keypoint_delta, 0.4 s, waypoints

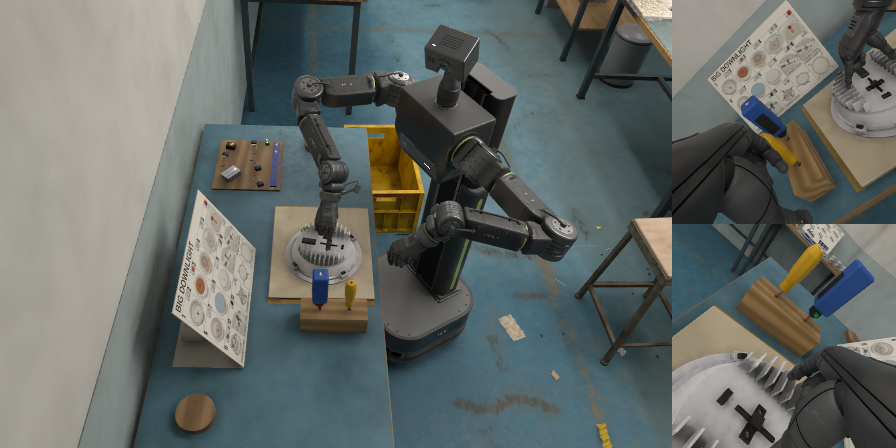R 46 1313 1159, -1 100 3, -14 2 -99, 61, tips 13 -11 103, 13 89 104, 5 37 63, -9 34 55, -18 33 50. L 235 1189 965, 0 100 0, 99 0 11, 25, tips 13 -13 105, 13 -65 105, 5 -36 63, -8 -34 55, -18 -33 50. Base. Camera 1410, 4 74 68, 100 -5 0

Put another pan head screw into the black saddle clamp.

R481491545497500479503499521t500517492i500487496m500500500l501500500 L500500501503500500494500499t500500500m499500500r500500500l500500500 B500499500
